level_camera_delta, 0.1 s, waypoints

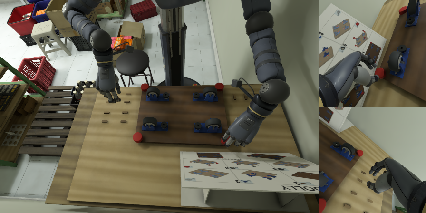R -240 553 392, 0 100 0, -5 0 -100, 24, tips 15 27 124, 24 66 125, 6 67 125, -10 40 66, -21 39 59. L 204 612 211, 0 100 -1, 71 1 70, 25, tips 15 -27 124, 23 -67 125, 6 -67 125, -10 -40 66, -21 -39 60. Camera 1548, -9 86 50, 99 11 0

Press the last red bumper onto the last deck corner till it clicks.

R501500500500499500535t500482500i500518500m500517500r500500500l500500500 L542436518501475500534t500517500i500483500m500483500r500500500l501500499
